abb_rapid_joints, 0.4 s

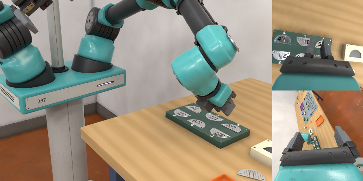R joints -6 2 119 69 -14 140, 552 -285 346, 89 1 -45, -31 -72 -63, 94. L joints -15 67 55 116 -86 121, 749 110 74, 7 71 -70, 100 -9 0, 22. Camera 1185 -572 428, -71 60 -37, 64 77 1
T_ROB_R: MoveAbsJ [-5.6,2.1,118.9,69.1,-14.3,140.0], vmax, fine, tool0;
T_ROB_R: g_MoveTo 94.0;
T_ROB_L: MoveAbsJ [-15.0,66.7,54.7,116.2,-86.1,120.9], vmax, fine, tool0;
T_ROB_L: g_MoveTo 21.8;

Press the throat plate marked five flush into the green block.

T_ROB_R: MoveAbsJ [-5.5,2.1,118.9,69.2,-14.2,140.0], vmax, fine, tool0;
T_ROB_L: MoveAbsJ [-12.8,70.6,47.5,118.5,-84.3,117.2], vmax, fine, tool0;
